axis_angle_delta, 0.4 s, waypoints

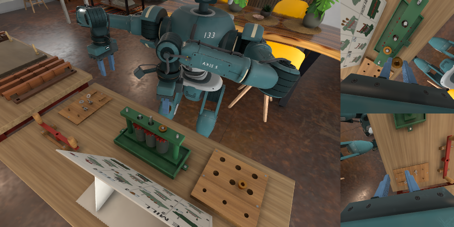R 310 -306 1027, 1 0 -100, 99 -16 1, 41. L 426 17 1044, 0 0 -100, -98 -22 0, 28. Base. Camera 846 181 1475, -66 -24 -72, -38 92 5

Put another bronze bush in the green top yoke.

right position: 0.0 0.0 0.0
left position: 1.0 -7.2 1.0; rotation: -0.05 0.01 1.00 6.5; gripper: 0.0
base: 0.0 0.0 0.0
